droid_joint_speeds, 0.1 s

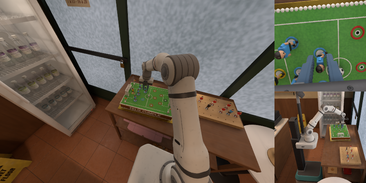R joints -34 39 86 0 56 28, 563 334 102, 0 -1 -100, 10 -100 1, 23. Torso joints 527. Base. Camera -2 181 679, 64 26 -72, 38 -92 0

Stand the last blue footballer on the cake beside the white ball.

[0.00, -0.19, -0.08, 0.00, 0.27, 0.00, 0.79, 0.000, 0.000, 0.000, 0.00]
